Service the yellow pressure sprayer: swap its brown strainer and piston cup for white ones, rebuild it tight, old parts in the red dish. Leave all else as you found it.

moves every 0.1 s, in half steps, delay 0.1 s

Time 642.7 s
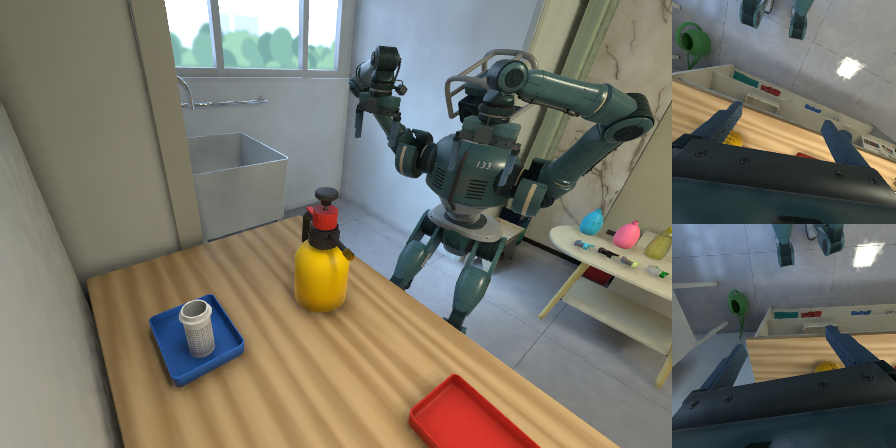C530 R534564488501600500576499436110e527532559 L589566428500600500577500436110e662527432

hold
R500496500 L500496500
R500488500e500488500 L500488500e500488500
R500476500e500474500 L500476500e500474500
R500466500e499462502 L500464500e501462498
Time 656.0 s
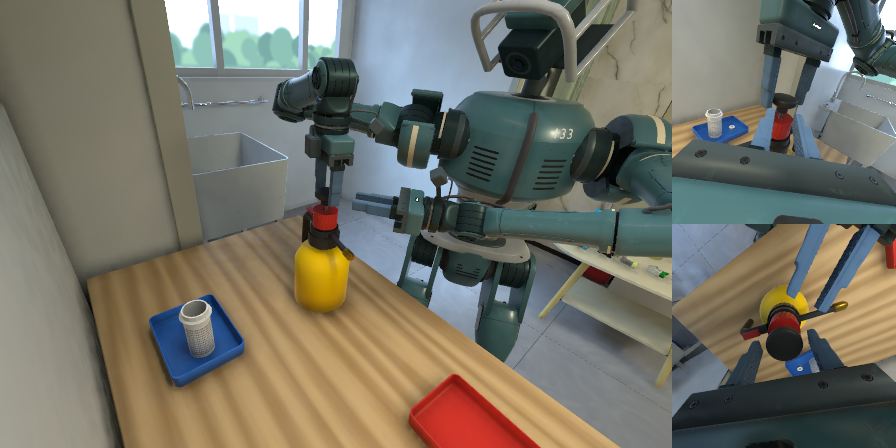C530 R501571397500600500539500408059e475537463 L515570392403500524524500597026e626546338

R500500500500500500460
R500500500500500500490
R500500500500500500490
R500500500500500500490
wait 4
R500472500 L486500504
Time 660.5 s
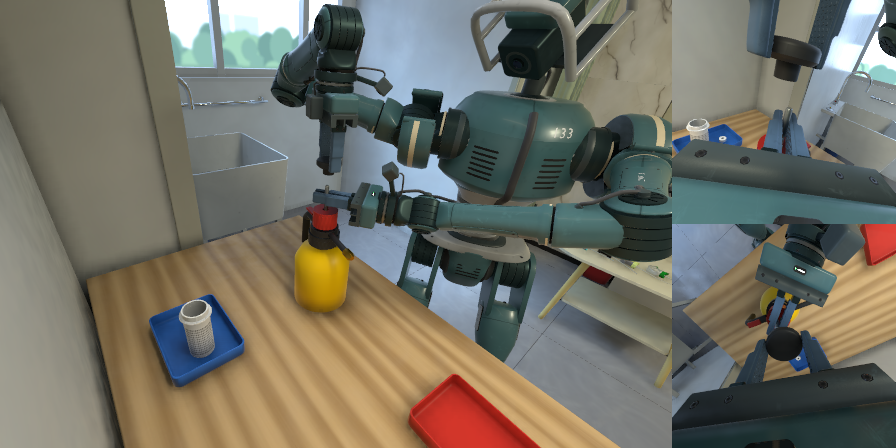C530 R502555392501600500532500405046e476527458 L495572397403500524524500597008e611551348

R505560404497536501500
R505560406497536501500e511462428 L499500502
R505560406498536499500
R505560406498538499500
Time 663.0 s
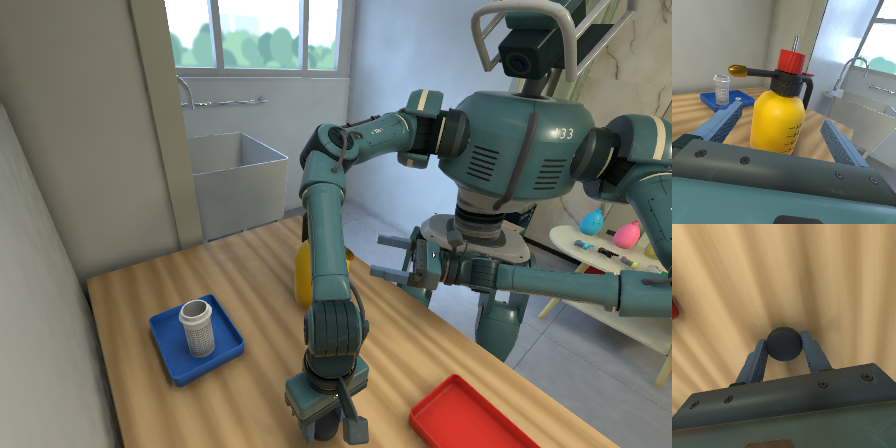C530 R505632319500600500418500443046e501546386 L529599389403501524524500597110e641571338

hold
L498500496
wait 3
R502510501500500500512
hold
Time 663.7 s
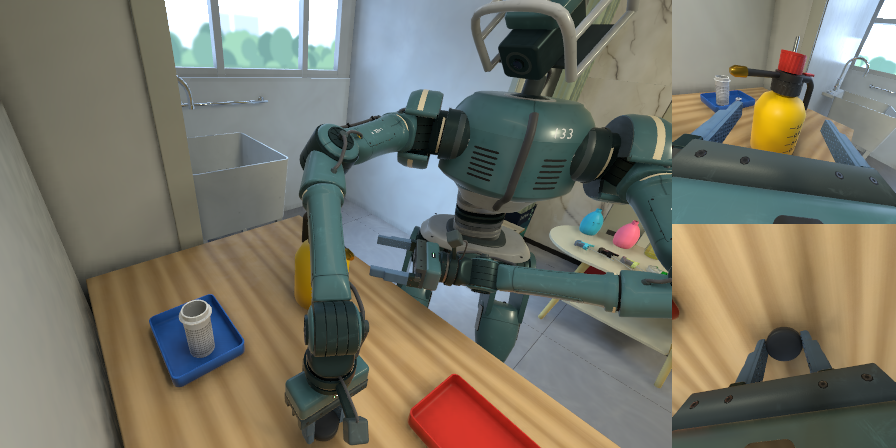C530 R505632319500600500418500443046e501546386 L529599389403500524524500597110e641571338

R500508500
hold
hold
hold
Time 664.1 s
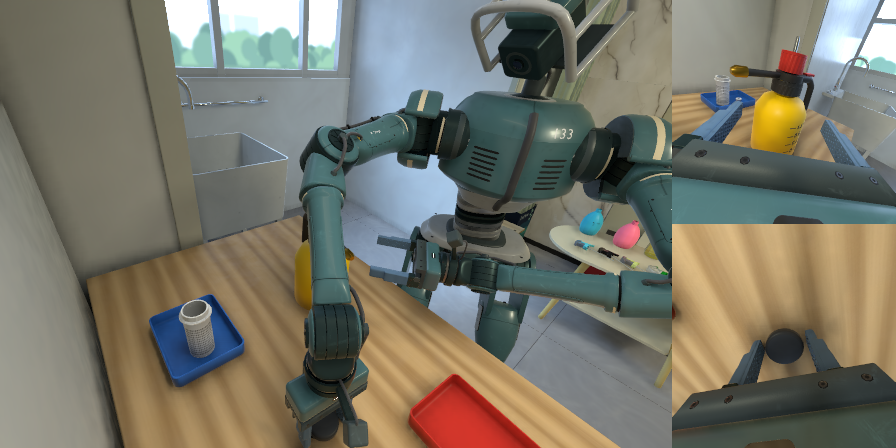C530 R505633319500600500418500443058e501546386 L528599389403501524524500597110e641571338

R499454502500516500503
R498412511500532500507
R498402536500538500500
R496416563500538500504e445446563
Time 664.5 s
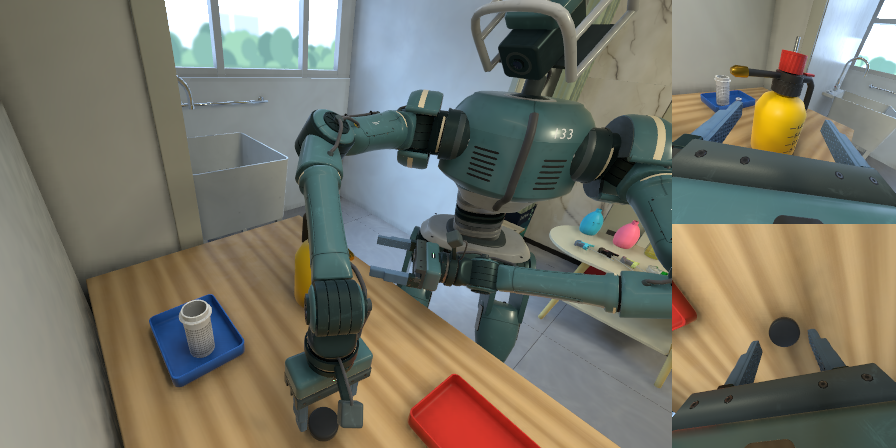C530 R505622321500600500410500456065e499540388 L528599389403500524524500597110e641571338

R496426576500538500500e443448578
R494432582500540500503
R496436588501540498500e454464584
R495436589501540498504e455478590
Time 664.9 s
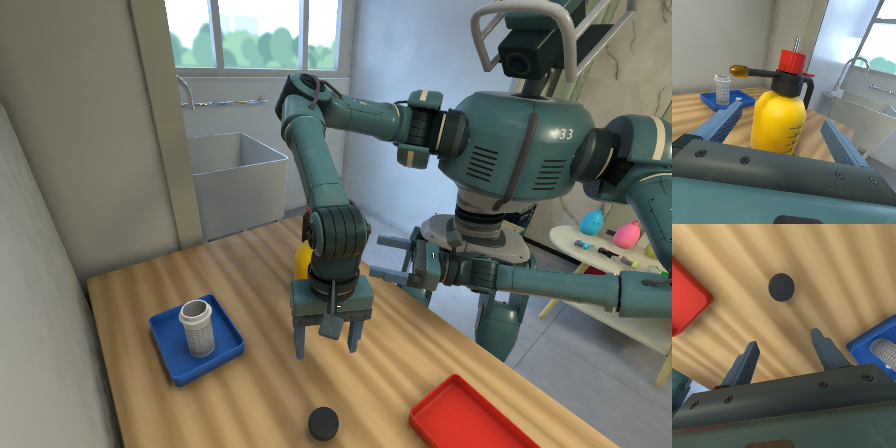C530 R504606337500600500401500484072e488528404 L528599389403500524524500597110e641571338

R494434587500538500500e463484589
R494434587502538501500e471484587
R494434587503540499500e476484590
R494436587503540499500
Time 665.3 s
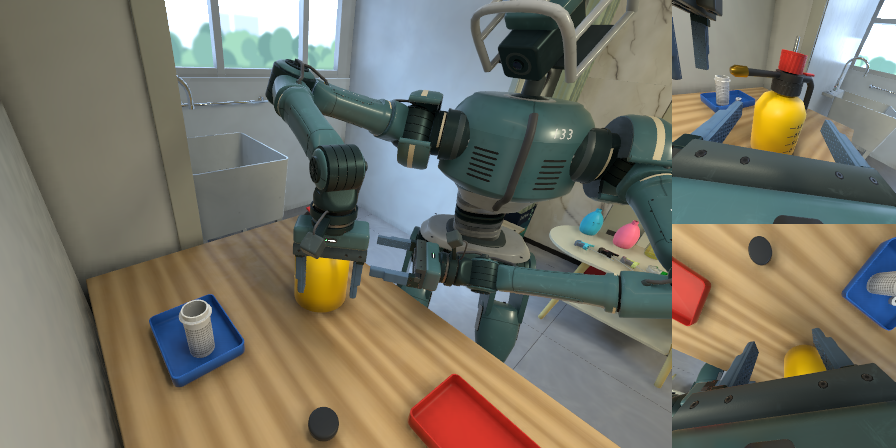C530 R503592356500600499401500512076e479523423 L528599389403500524524500597110e641571338

R493436588503540499500
R493436588502540501500
R496434588500540500500
R496436588500538500500
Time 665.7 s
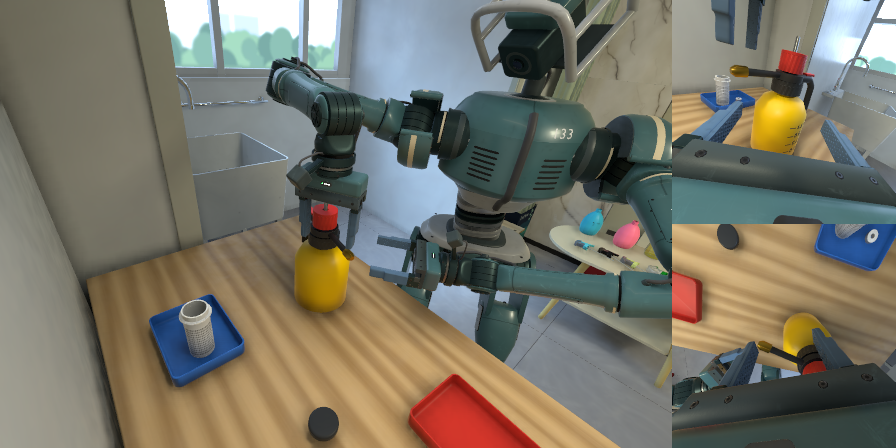C530 R502579375500600499408500540076e476524442 L528599389403501524524500597110e641571338

R494436587503538499500
R493444584503540499500
R496488567503540499500
R496532546503542499500
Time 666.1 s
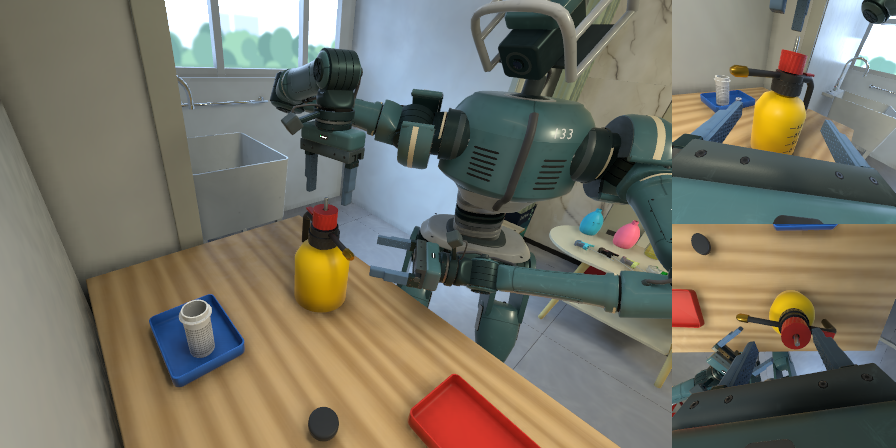C530 R502567392500600499424501565076e475531458 L528599389403501524524500597110e641571338

R498536524503558499500
R498514508500576500500
R500500500500586500500
R500500500500588500500
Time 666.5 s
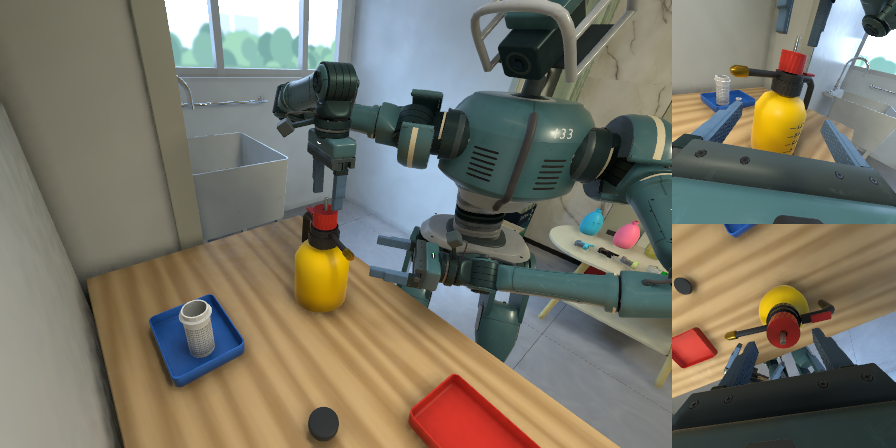C530 R501572397500600500461500592076e475538464 L528599389403501524524500597110e641571338

R500500500500586500500
R500500500500586500500
R500500500500588500500
R500500500498582499500
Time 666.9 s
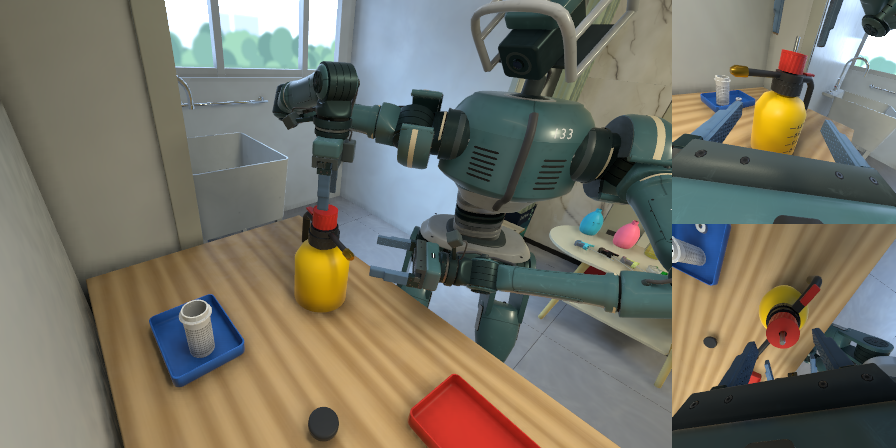C530 R501572397500600500525500597076e475538463 L528599389403501524524500597110e641571338

R500500500498550499500
R500500500500518500500
hold
hold
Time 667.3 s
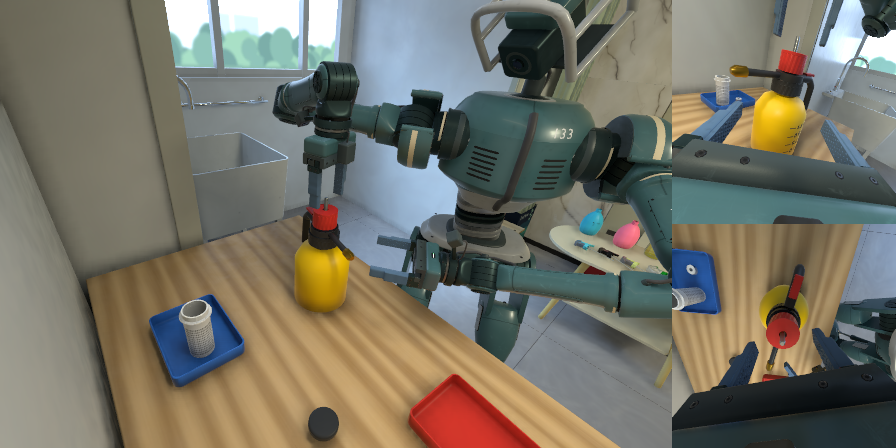C530 R501572397500600500553500585076e475539464 L528599389403501524524500597110e641571338

hold
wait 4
R498528499500500500497 L454502513
R498558499500500500494 L408504523
R497572501 L390506531e405516545
